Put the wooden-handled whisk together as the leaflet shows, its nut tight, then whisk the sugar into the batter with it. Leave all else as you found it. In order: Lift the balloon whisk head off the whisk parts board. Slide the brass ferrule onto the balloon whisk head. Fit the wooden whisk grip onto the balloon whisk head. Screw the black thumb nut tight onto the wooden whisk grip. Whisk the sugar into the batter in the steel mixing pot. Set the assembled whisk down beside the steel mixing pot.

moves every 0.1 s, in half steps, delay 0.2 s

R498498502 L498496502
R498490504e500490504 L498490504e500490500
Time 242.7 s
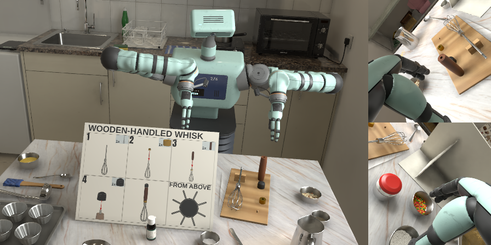C525 R512653580500600500492500400081t513490603i518589604m503590605e439601606 L593657571500600500508500600080t513510603i518411604m503411605e662623627

R500476504498500500500e502462514 L500476504498500500500e500470506
R500458506e503442522 L500458506e498456508
R498446506e503434526 L500446506e496450506
R498444506e503432526 L500442506e496448506
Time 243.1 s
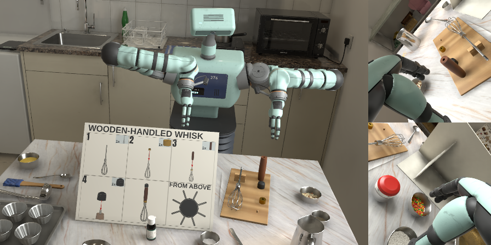C525 R512649580500600499492499400081t513490603i518589604m503590605e440597608 L593654571500600500508500600080t513510603i518411604m503411605e662619628

R498452504e505442520 L498450502e496456502
R498456498e505446518 L498456500e494460502
R498458498e505446518 L498456498e496458502
R498460500e506450516 L498458500e496460502
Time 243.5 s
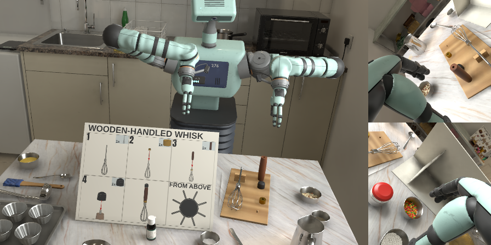C525 R512638581500600499492499400081t513490603i518589604m503590605e440582613 L593642572500600499508501600080t513510603i518411604m503411605e662608630

R498462502e506454514 L498462502e496462502
R498470500e506458510 L498472502e496466502
Re506472504 Le498478498
R498498500502500500500 L500498500502500500500
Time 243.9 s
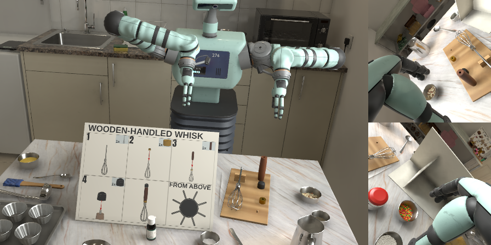C525 R512629580500600499492499400081t513490603i518589604m503590605e442570617 L593634572500600500508500600080t513510603i518411604m503411605e661598631

R498500500
L498496500
hold
hold
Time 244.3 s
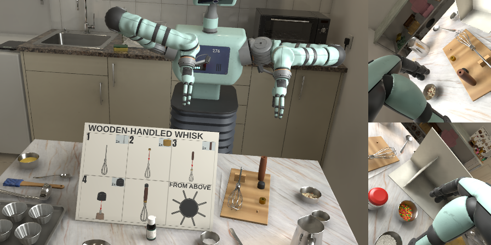C525 R512629580500600501492501400081t513490603i518589604m503590605e442567618 L593634571500600501508499600080t513510603i518411604m503411605e660595631

B502500493
B508501478
B514503461
B519503448
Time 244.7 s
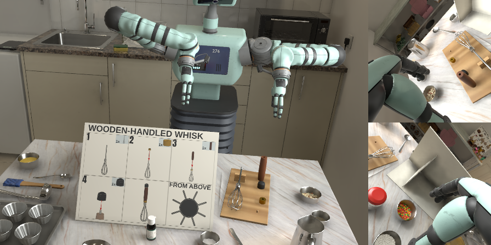C525 R510629580500600500490500400081t513490603i518589604m503590605e442567618 L591634570500600500510500600080t513510603i518411604m503411605e660595630

B522503442
B521503445
B517503454
R502492512498500500500 B511502469
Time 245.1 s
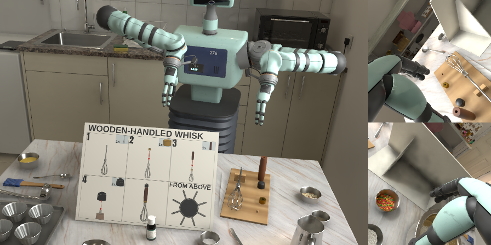C525 R494629576500600501475501403081t513490603i518589604m503590605e433567625 L572634553500600501525499597080t513510603i518411604m503411605e650595604

B504501487
hold
hold
hold
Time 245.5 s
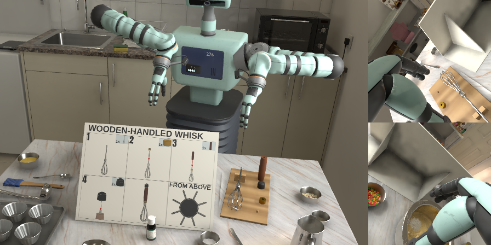C525 R486629576500600500467500405081t513490603i518589604m503590605e428566631 L562634548500600501533499594080t513510603i518411604m503411605e642595589

hold
hold
hold
hold
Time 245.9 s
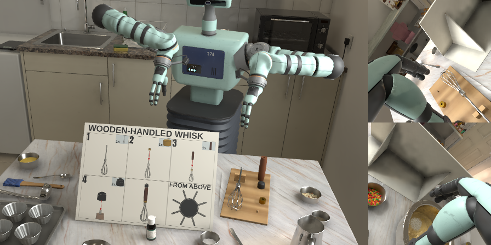C525 R486629576500600500468500405081t513490603i518589604m503590605e428567630 L562634548500600501533499595080t513510603i518411604m503411605e642595589

hold
hold
R486494502502508498500t500503501i500497501m500497500 L498500496500510500500t500497501i500503501m500503500
R468490501504518494500t500509501i500491501m500491500 L496504488500522500500t500492501i500509501m500509500
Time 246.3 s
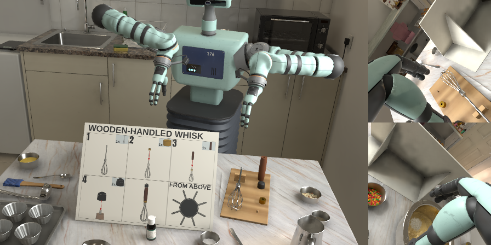C525 R486629576500600500468500405081t513490603i518589604m503590605e428566630 L562634548500600500533500595080t513510603i518411604m503411605e642595589

R444482502504534490500t500512501i500489501m500488500 L493508476500540500500t500488501i500511501m500512500
R420474504508550488500t500512500i500488500m500488500 L491512466500558500500t500488500i500512500m500512500
R404468503510560486500t500511500i500490500m500488500 L489514458498570500500t500489500i500510500m500511500
R394466503510564484500t500511500i500489500m500488500 L489516452498576500500t500497500i500502500m500502500
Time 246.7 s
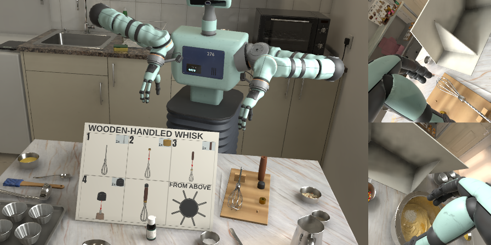C525 R477626576506600503450505414068t513499605i518579606m503580605e425566634 L561636543500600501554499584068t513501605i518421606m503420605e643597589

R390466503512568484500t500507500i500493500 L490518448500580500500t500498500i500501500m500501500
R388468503512568484500t500506500i500498500m500499500 L490520448498582500500t500498500m500501500
R390468505513568482500t500501500i500498500m500498500 L488524448498582502500t500493500i500504500m500503500
R390466507513570482500t500504500i500496500m500496500 L488532450498578500500t500498500i500501500m500502500
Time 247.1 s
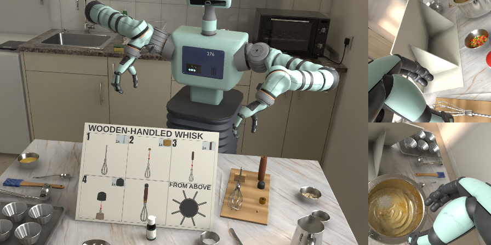C525 R454619576521598505416521449045t513510605i518568606m503567605e418565644 L559640532501600502592499540056t513495605i518426606m503426605e639606585

R390466505512568484500t500501500i500499500m500499500 L489548452496566500500t500498500i500501500
R392466505512568484500t500506499i500496499m500498499 L491562458498550500500t500501500i500501500m500501500
R392466507512568484500t500499500i500499500m500499500 L493572466498530498500
R394466507512566486500t500503500i500496500m500498500 L497578474496512498500
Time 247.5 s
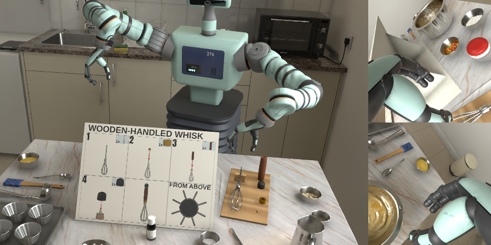C525 R430613577536593500407536499040t513513605i518566606m503566605e415565650 L556650520499600501599501486050t513491605i518428606m503428605e622616574

R402468505512562486500t500500501i500499500 L499572482496504498500m500501500
R416472505510556488500t500504500i500498500 L500562486
R440480504506540492500t500499500i500501500 L500544490
R464486503504524496500t500499500 L500526496
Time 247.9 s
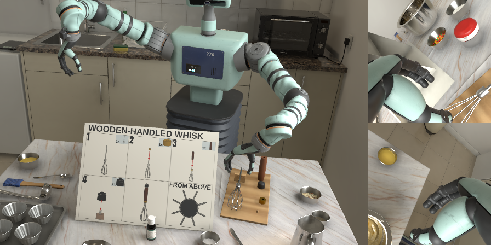C525 R408606577545589488423545546036t513515605i518563605m503564605e417564647 L555667515499600501597501476050t513492605i518429606m503429605e610623571

R484492504502512500500 L500510500
hold
hold
hold
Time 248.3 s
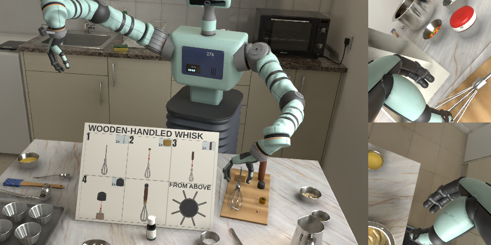C525 R400604577545587483434546559036t513515605i518563605m503564605e420564642 L555672513500600500597500476050t513492605i518429606m503429605e607626571

hold
hold
R502496504 L502494502
L502494504
L502494504
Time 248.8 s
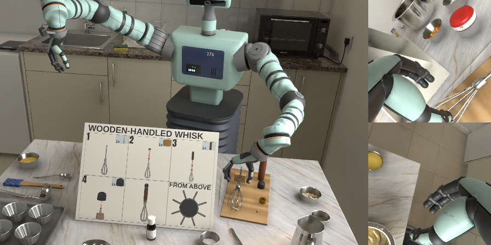C525 R400604577545588483433546559036t513515605i518563605m503564605e420564642 L555672513500600500597500476050t513492605i518429606m503429605e607626571

hold
hold
hold
L500504504
L500514504
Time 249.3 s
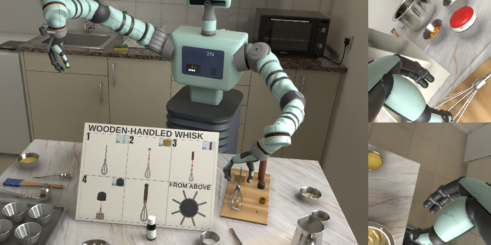C525 R401604577545588483433546559036t513515605i518563605m503564605e420564642 L555672513500600500597500476050t513492605i518429606m503429605e607626571

L500530504
L500542504
L500548506
L500546506500498500500
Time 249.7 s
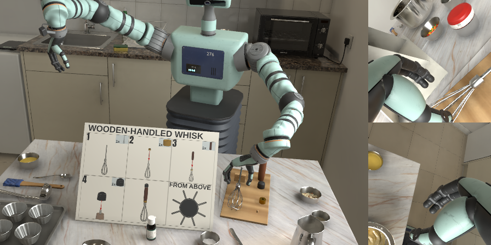C525 R401604577545588483433546559036t513515605i518563605m503564605e420564642 L555676513500600500597500476050t513492605i518429606m503429605e606628571

L500532504
L502518504500500500500
L500506504
hold
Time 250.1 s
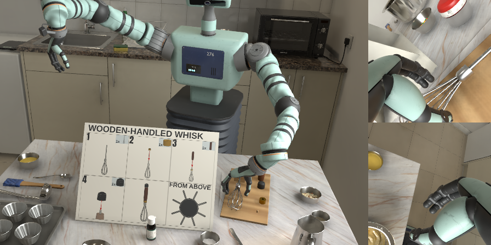C525 R401604577545588483433546559036t513515605i518563605m503564605e420564642 L555686514500600500597500477050t513492605i518429606m503429605e604632572

hold
Lt500498500i500502500m500503500
Lt500496500i500504500m500505500
Li500504500m500505500
Lt500496500i500505500m500505500
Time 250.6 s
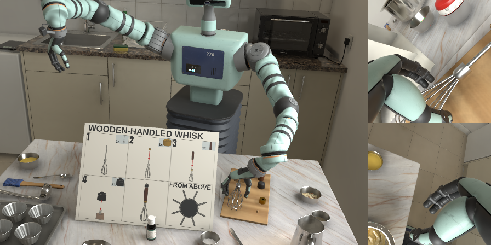C525 R401604577545588483433546559036t513515605i518563605m503564605e420564642 L555687514500600501597500477049t513492605i518430606m503430605e603633573

Lt500496500i500505500m500505500
Lt500496500i500505500m500505500
Lt500496500i500506500m500505500
Lt500496500i500506500m500505500
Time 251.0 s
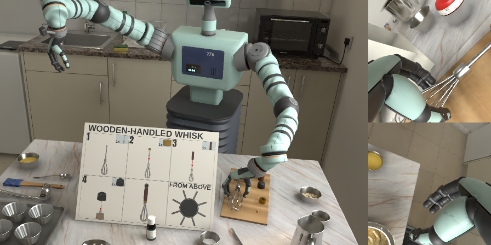C525 R401604577545588483433546559036t513515605i518563605m503564605e420564642 L555687514500600501597500477039t513487605i518435606m504436605e603633573

Lt500496500i500506500m500505500
Lt500495500i500506500m500505500
Lt499500500i500506500m500501500
Li500506500
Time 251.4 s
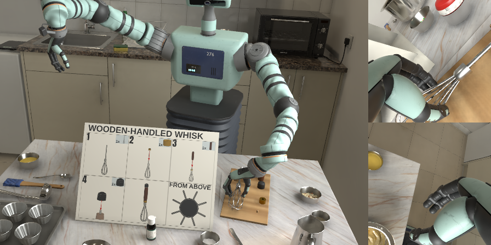C525 R401604577545588483433546559036t513515605i518563605m503564605e420564642 L555687514500600501597500477028t513483605i518442606m504441606e603633573

Lt500492498i500505498m500504498
Lt501489498
hold
Li500504499m500504499
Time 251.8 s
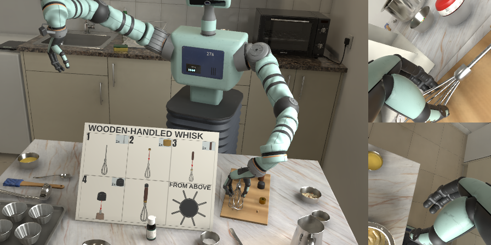C525 R400604577545588483433546559036t513515605i518563605m503564605e420564642 L555687514500600501597500477026t513483605i518446606m504443605e603632572

Lt501489498i500505499m500505499
L502488502i500506499m500506499
L500476504t501488497i499507498m500506498
L498464506t501487497i499508498m500506498
L496456508504496504500
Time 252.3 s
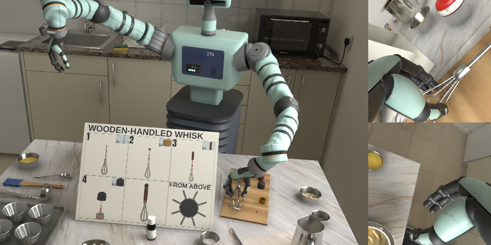C525 R401604577545588483433546559036t513515605i518563605m503564605e420564642 L555686514500600500597500477024t513481604i518446605m503443606e603632572

L483458520512488510500t500485497i500510497m500507498
L467464535522478517500
L457464547531468525500t500483495i500511496
L446462554537462531500
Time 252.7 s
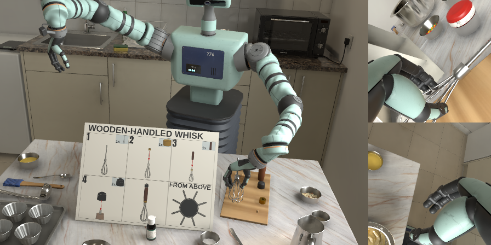C525 R401604577545588483433546559036t513515605i518563605m503564605e420564642 L553679516496600504598504481023t514481604i518446606m503443606e607631573

L442462558539460533500t501481495i499512496m501508497
L442462558541460535500t502480495
L444460556543460535500t502479494i499513496m500509497
L446460554543458535500e531532537
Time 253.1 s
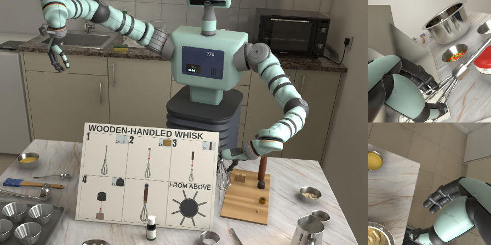C525 R401604577545588483433546559036t513515605i518563605m503564605e420564642 L541671528472593525596525512022t513480604i518447605m503443606e615636578

L446462554541458535500t502478493i499514495
L450464553541458535500t502476492i499515494m501509496
L452466553541458535500
L454468551539458533500t503475491i499516494m501510496
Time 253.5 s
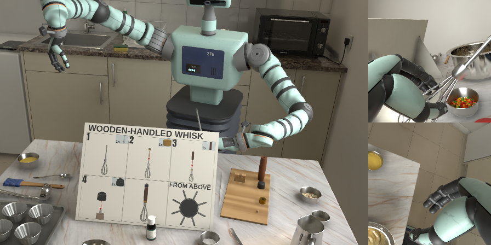C525 R401604577545588483433546559036t513515605i518563605m503564605e420564642 L527662540441572537578538550022t513480604i518447605m503444606e622643586

L461474543533464529500t503474491
L467478535527472525500t503473490i499517493m500511496e515460480
L469478537525478523500t503472490i499518493e508398438
L471474539527474527500e490390432
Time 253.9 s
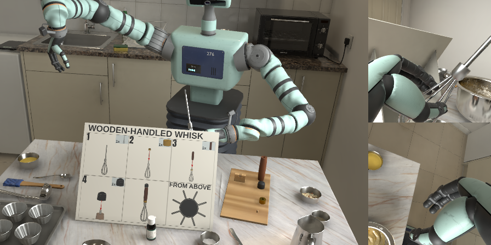C525 R401604577545588483433546559036t513515605i518563605m503564605e420564642 L517655550416544532549534580021t513479604i518447605m504444605e628645592

L471474541535462529500
L469480545537460529500
L469484547535464527500
L475484539529472523500t504471489m500512495
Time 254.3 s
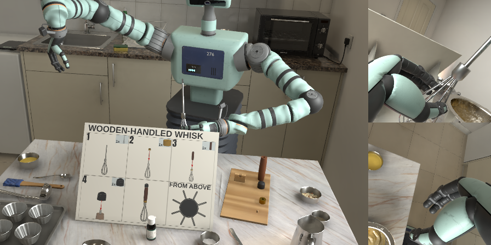C525 R400604577545588483433545559036t513515605i518563605m503564605e420564642 L509649557404520519523521595021t513479604i519448605m504444605e626627580

L483490526520480515500
L492494514510490508500
L498496506504496504500
hold
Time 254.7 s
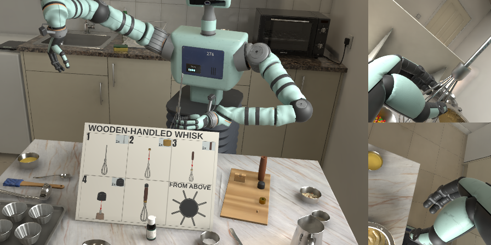C525 R400604577545588483433546559036t513515605i518563605m503564605e420564642 L504646565400502500500502600021t513479604i519448605m504444605e618637580

L502496502
hold
B500500503
B500500511
B500500523
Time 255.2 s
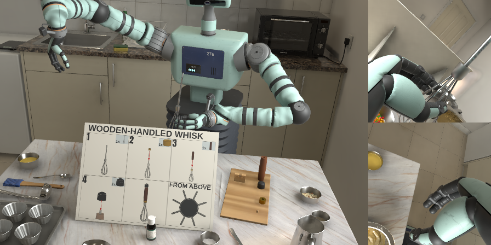C525 R401604577545588483433546559036t513515605i518563605m503564605e420564642 L503646565400500498498500600021t513479604i519447605m504444605e617639581

B500500534
B500500544
B500500553
B500500561
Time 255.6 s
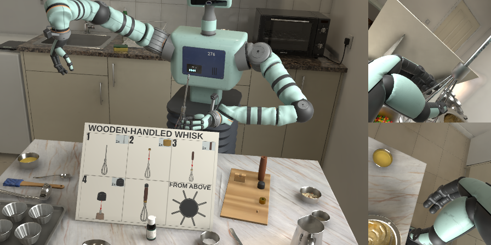C525 R407604569546588486430546554036t513515605i518563605m503564605e423564634 L510646563400500491491500600021t513479604i519447605m504444605e623639586

B500500567
B500500572
B500500576
B500500577
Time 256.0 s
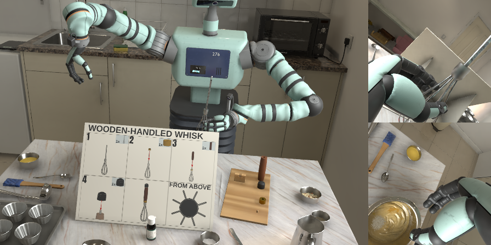C525 R429604547548588495421546541036t513515605i518563605m503564605e432564614 L531646560404500473473500596021t513479604i519447605m504444605e638639604

B500500576
B500500574
B500500570
B500500564
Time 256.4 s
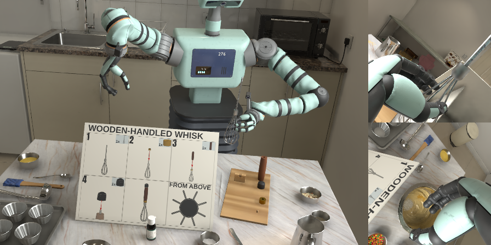C525 R462604525548588506413546521036t513515605i518563605m503564605e449564591 L558646562413500452452500587021t513479604i519447605m504444605e652639629

B500500557
B500500549
Lt505472489i498518492 B500500539
B500500528
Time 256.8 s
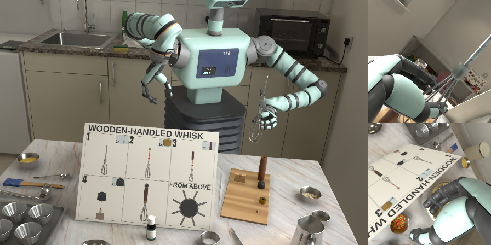C525 R493604513545588516411545503036t513515605i518563605m503564605e468564575 L581646569424500435435500576021t513479604i519447605m504444605e659639653

B500500517
B500500507
hold
Lt501472490
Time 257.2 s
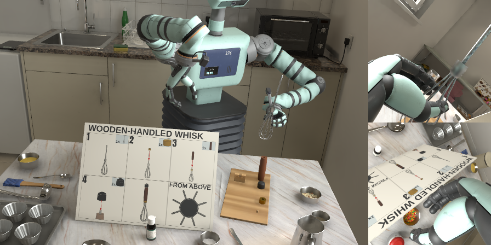C525 R509604510544588520411545495036t513515605i518563605m503564605e477564569 L590646573430500428428500570020t516479604i518447605m504444605e660639665

hold
hold
R502496504500498500500
R512498504498492502500 L500500502t500476492i499516494m500510496
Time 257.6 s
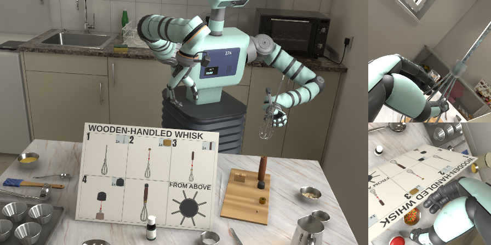C525 R509604510544588520411546495036t513515605i518563605m503564605e478564569 L590646573431500428428500569021t516479604i517447605m504444605e660639665

R528500507496480504500 L500502502t500479493i499514495m500509496
R552502510492462506500 L500508502500500498500t500481495i500512496m500508497
R574504512488446510500 L500514502500500496500t500483495i500511496m501507497
R590506513484436512500 L500520502500500496500t500484496i500510497
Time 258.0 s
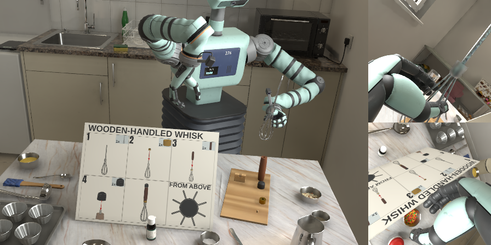C525 R512604510541589522411544487036t513515605i518563605m503564605e479564569 L590647573430500428428500570021t515479604i517447605m503444605e660639665

R598506515484430512500 L500526502500500496500t500484496
R600506517484428512500 L498530502500500494500t500485496i500509497
R600506515484428512500 L498532502500500494500m500506497
R600506515484426512500 L498534502498500494500
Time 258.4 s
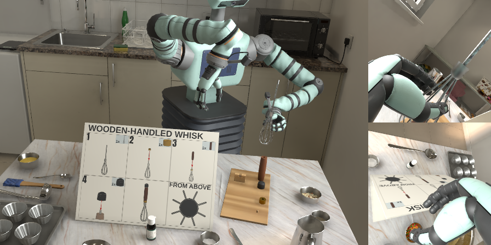C525 R530606512521594527425533443036t513515605i518563605m503564605e487563569 L590652573430502428428502570022t514480604i517447605m504444605e659642666

R598512517484426512500 L498534502500500494500t500486497i500508498
R594526515482422511500 L498534502500500494500
R588544513482418513500 L498534500500500494500
R572570508482418513500 L496534500500500494500
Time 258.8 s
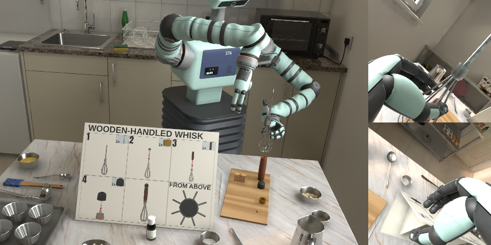C525 R552609515497598521465518408036t513515605i518563605m503564605e497563569 L590660573431505428428506570022t513480604i517447605m503444605e657646667

R554590502482420511500e499558474 L496530500500500494500m501506498
R536602499484424512500e487568472 L498526500500500494500
R526606497486428510500 L498520502500500496500
R524608495486430510500 L498514502
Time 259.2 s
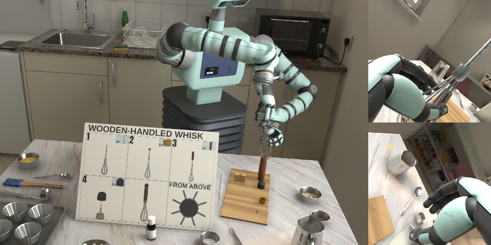C525 R568624516479598499525504403036t513515605i518563605m503564605e501571565 L590668573431508428429509570022t513481604i518447605m503444605e654649668

R522608497486432510500 L498510502500500498500
R520606497486436510500 L500508502
R518604497488442508500e506560492 L500506502
R512598498490458506500e520546497 L498506502
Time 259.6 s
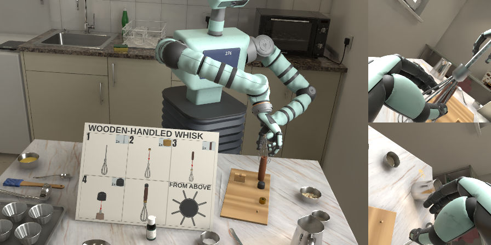C525 R574648514477594476572500430036t513515605i518563605m503564605e499585561 L590672573431510428429511570022t512481604i518447605m504444605e653651668

R506588500494474504500e522538501 L498508502
R500578500498488502500e520544501 L498508502t502486497
R498564500498496500500 L498504502
R496546500 L498502502
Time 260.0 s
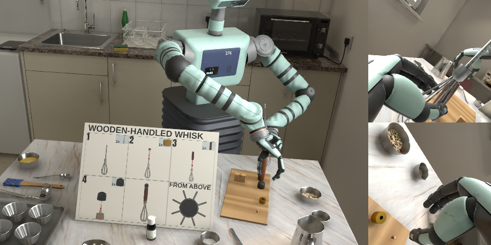C525 R578670513482591462591501457036t513515605i518563605m503564605e502596560 L590675573431510428429511570022t512481604i518447605m504444605e652652668

R496526500
R498510502 L500498502
hold
hold
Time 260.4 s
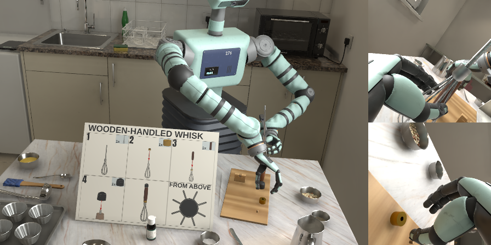C525 R578681513482591461591500459036t513515605i518563605m503564605e504603560 L589676573431510428429511570022t513481604i518447605m504444605e652653668

hold
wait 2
Lt503486496
R498494502
hold
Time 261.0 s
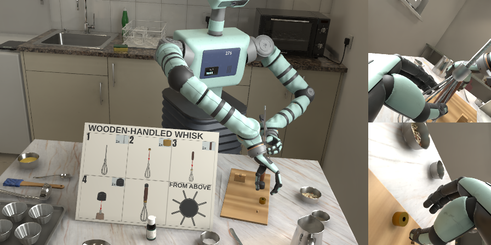C525 R578681513482591461591500459036t513515605i518563605m503564605e504603560 L590676573431510428429511570022t513481604i518447605m504444605e652653668

hold
hold
R498502502
R498510502 L498498502500500504500
R498518502 L498498502500500506500
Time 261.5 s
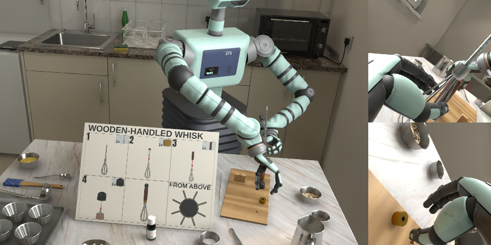C525 R578681513482591461591500459036t513515605i518563605m503564605e504603560 L590676573431510428429511570022t514480604i518447605m504444605e652653668

R498526502 L500496500500500506500
R496532502 L500496500500500506500
R496530502 Lt500486497
R498522502 L500498502500500504500
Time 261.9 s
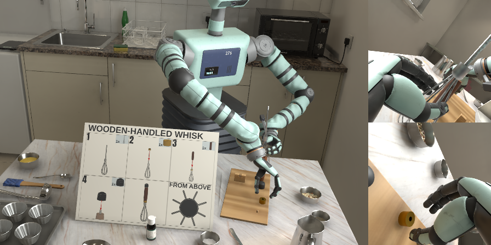C525 R578686513482591461591500459036t513515605i518563605m503564605e505606560 L590676573431508428429508570022t514480604i518447605m504444605e651653669

R498510502 L500498502500500504500
R498504504 L498496502
L498496502500500502500
hold
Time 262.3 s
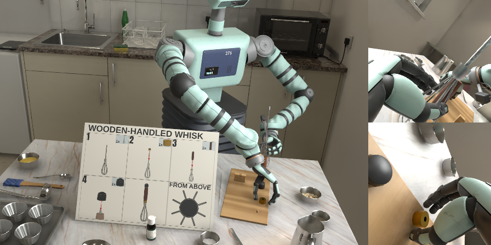C525 R578691512482591461591500459036t513515605i518563605m503564605e506611561 L590676573430505428429506570022t514481604i518447605m504444605e651653669

hold
Rt501504500i500497500m500497500
Rt501506500i500495500m500495500
Ri500495500
Rt500506500i500495500m500495500
